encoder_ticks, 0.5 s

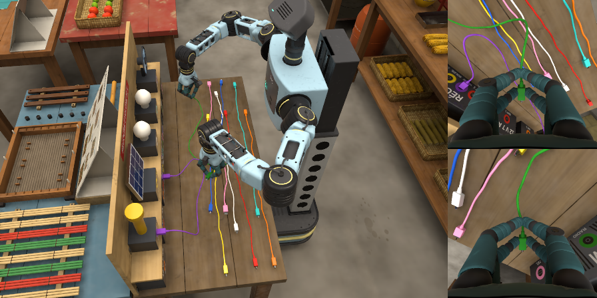R joints 58 62 -66 113 74 -91 8, 432 -256 66, 1 0 -100, 77 64 0, 0, tips 19 -6 131, 19 5 132, -19 12 131, -19 -11 130. L joints 110 70 -112 132 92 -83 24, 361 238 133, 0 1 -100, -80 60 1, 0, tips 19 2 130, 19 -7 131, -19 -13 130, -19 10 130. Torso joints 652. Base. Camera 390 993 1229, -6 -61 -79, -100 10 0
2710,2749,1292,3333,2894,1016,2144,0,19,-6,131,19,5,132,-19,12,131,-19,-11,130,3297,2844,771,3550,3097,1099,2316,0,19,2,130,19,-7,131,-19,-13,130,-19,10,130,652,0,0,2048

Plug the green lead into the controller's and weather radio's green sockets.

2735,2676,1269,3310,2881,997,1935,0,19,29,103,19,-41,84,-19,-35,88,-19,34,89,3227,2506,802,3402,3117,1182,2216,0,19,-31,103,19,39,86,-19,33,90,-19,-35,88,651,0,0,2048
